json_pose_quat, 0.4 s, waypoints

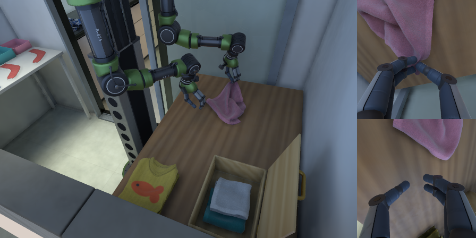R 285 59 79, 42 0 -91, 90 -8 42, 28, tips 0 -23 145, 12 22 146, -12 22 146. L 377 335 83, 23 -4 -97, -85 48 -22, 0, tips 0 7 142, 12 -7 144, -12 -7 144. Base. Camera 659 -713 813, -39 61 -69, 87 48 -7
{"right": {"position": [0.285, 0.059, 0.079], "rotation": [0.146, 0.718, 0.661, 0.160], "gripper": 0.028, "thumb": [0.000, -0.023, 0.145], "index": [0.012, 0.022, 0.146], "middle": [-0.012, 0.022, 0.146]}, "left": {"position": [0.377, 0.335, 0.083], "rotation": [0.087, -0.503, 0.857, -0.077], "gripper": 0.000, "thumb": [0.000, 0.007, 0.142], "index": [0.012, -0.007, 0.144], "middle": [-0.012, -0.007, 0.144]}, "base": [0.000, 0.000, 0.000]}

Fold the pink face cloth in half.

{"left": {"position": [0.379, 0.343, 0.087], "rotation": [0.097, -0.511, 0.850, -0.084], "thumb": [0.000, -0.010, 0.133], "index": [0.012, 0.006, 0.138], "middle": [-0.012, 0.007, 0.138]}}
